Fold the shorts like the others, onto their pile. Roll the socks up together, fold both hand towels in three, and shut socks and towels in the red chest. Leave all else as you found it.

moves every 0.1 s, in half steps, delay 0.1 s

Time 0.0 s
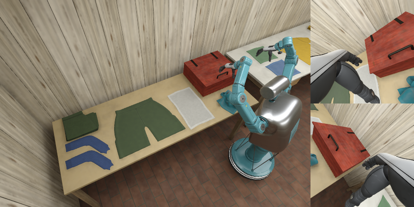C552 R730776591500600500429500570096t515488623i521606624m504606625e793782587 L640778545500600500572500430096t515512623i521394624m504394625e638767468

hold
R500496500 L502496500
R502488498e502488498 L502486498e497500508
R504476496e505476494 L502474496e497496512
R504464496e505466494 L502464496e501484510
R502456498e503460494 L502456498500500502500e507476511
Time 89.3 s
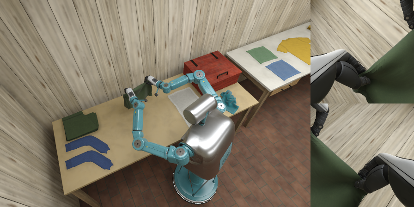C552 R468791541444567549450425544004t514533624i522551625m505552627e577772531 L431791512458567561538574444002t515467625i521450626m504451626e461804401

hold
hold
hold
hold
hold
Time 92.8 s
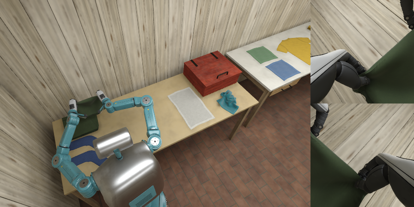C552 R369791505459566562464425556004t514533624i522551625m505552627e474772468 L326791487476567570522574436002t514467625i521450625m503451626e329804372

B515545488
B514541489
B513537490
B511532491
B509526493
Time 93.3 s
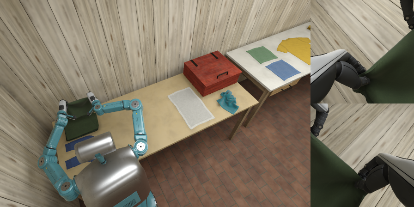C552 R353791502462567564466425557004t514533624i522551625m505552627e455772460 L308791486479567571519574436002t514467625i521450625m503451626e306804371

B507520495
B505514496
B503509498
hold
hold
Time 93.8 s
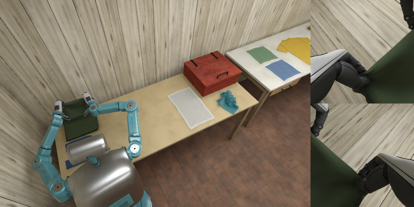C552 R346791501463567565467425558004t514533624i522551625m505552627e446772456 L302791486480567571518574435002t514467625i521450625m503451626e296804370

hold
hold
hold
hold
hold
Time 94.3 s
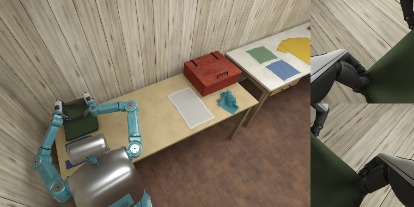C552 R347791501463566565467425558004t514533624i522551625m505552627e446772456 L302791485480567571518574435002t514467625i521450625m503451626e296804370

hold
hold
hold
hold
hold
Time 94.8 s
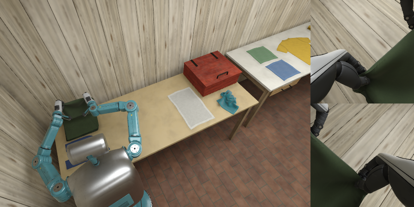C552 R347791501463566565467425558004t514533624i522551625m505552627e446772456 L302791485480567571518574435002t514467625i521450625m503451626e296804370

hold
hold
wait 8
R491502507502500500500 L491502505502500500500
R480504516504498502500 L481504512504498500500
R470508523504498502500 L470508519504498502500
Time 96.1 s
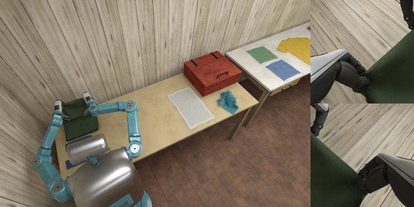C552 R345791502463566565467425557004t514533624i522551625m505552627e446772456 L301791486480566572518575436002t514467625i521450625m503451626e296805370

R463510527504498502500 L466508525506498503500
R461510529506496503500 L466508525506496503500
R461508531506496505500e462512495 L466510525506496503500
R461510531506498505500 L464510525508498503500
R461508529506498503500 L464508525508498501500
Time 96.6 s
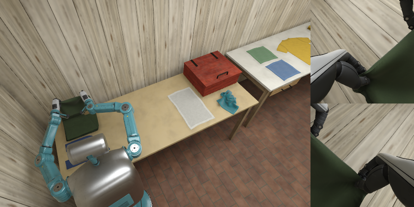C552 R335793510459562567468422553004t514533624i522551625m505552628e437776456 L291794493477563574518578440002t514467625i521450625m503451626e299805373

R461510529506496503500 L464508525506496501500
R463510531506496505500 L465508527506496503500
R463510531506498505500 L466508525508496503500
R461508529506498503500 L466508523
R468508523506498503500 L470506521506498503500
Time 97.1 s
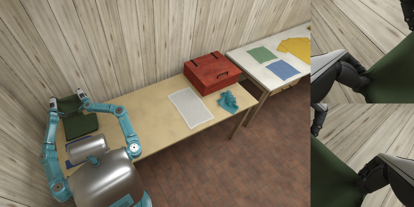C552 R325796519456558569469419549004t514533624i522551625m505552628e425782453 L282796500474558577519581445002t514467625i521450625m503451626e304804379

R476506518504498502500 L476504516
R489502509 L489504509
hold
R500498500
R500502500 L500502498
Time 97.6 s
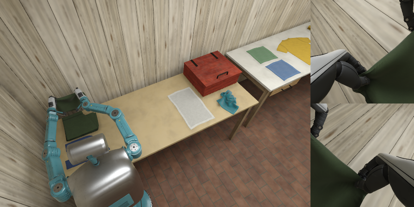C552 R320797522455556569469417547003t514533624i522551625m505552628e418786450 L278797503473556578518583447002t514467625i521450625m503451626e309801383

R500520498 L500518498
R502538496e502512502 L500538496
R504546496498500500500 L505546494498500498500
R505546492496500498500 L505546490496500498500
R505544486496500496500 L505542486494500499500
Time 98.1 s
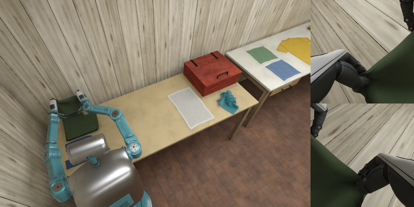C552 R321804521455557569469418547003t514533624i522551625m505552628e418789450 L278804503473557578519582446002t514467625i521450625m503451626e309806382

R508542483494500495500 L507542485494500499500
R510542481494500495500 L510542481494500497500
R512542479494500495500 L512542477492500497500
R512538477494500495500 L512540475492500497500e480524472
R510536475492500495500 L512538475494500497500
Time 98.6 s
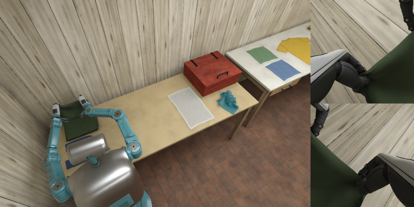C552 R323817516457562566466422552003t514533624i522551625m505552628e421793452 L281817497474563574521578441002t514467625i521450625m503451626e306815377

R512538475492500495500 L510536475494500497500
R512538475494500495500e516504505 L512538475492500497500
R512536475494500497500e512502505 L512536475492500497500
R512534473494500497500 L512534473494500497500
R513534471494500495500 L515534471494500497500
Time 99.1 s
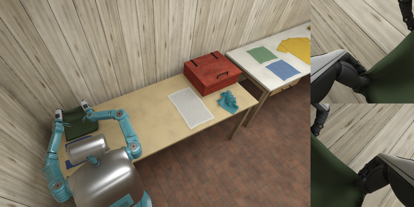C552 R326827509459567562463426556003t514533624i522551625m505552628e425795454 L284827490475568569522574436002t514467625i521451625m504451626e302821370

R515534469492500495500 L515532469492500497500
R517534469492500495500 L515532469492500497500
R515532467494500495500 L515532467492500497500
R515532467494500495500 L517532467492500495500
R515528469494500495500e510502503 L515528469494500497500
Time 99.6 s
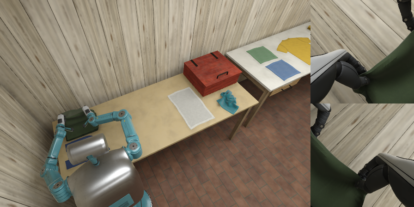C552 R330835502462572558461430560003t514533624i522550625m505552627e429798455 L287835483476572565524569432002t514467625i521451625m504451626e300828363

R510518479 L510516481
L503506492498500500500
hold
hold
L500498500
hold
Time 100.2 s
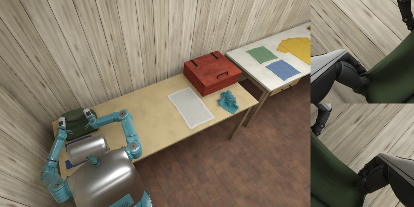C552 R332840497463574556459433562003t514533624i522550625m505552627e430798455 L289840478477574563525567430002t514467625i521451625m504451626e299830359

hold
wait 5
Le508512501
Le516520501
hold
hold
